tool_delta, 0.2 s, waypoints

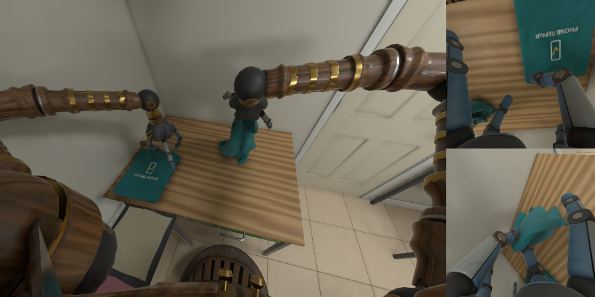R 104 382 544, 13 73 67, -56 61 -56, 1, tips 0 -12 183, 116 0 177, 0 8 183, -115 0 177. L -292 600 522, 0 100 0, -92 0 -40, 60, tips 0 40 179, 144 0 160, 0 -40 179, -146 0 158. Base. Head 11 49. Camera 1596, 0 76 65, 100 0 0

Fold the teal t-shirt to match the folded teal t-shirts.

R495481466509497494499t500526484i500500500m500465478r500500499 L500500500500500500501t500500500i503500497m500500500r500500500
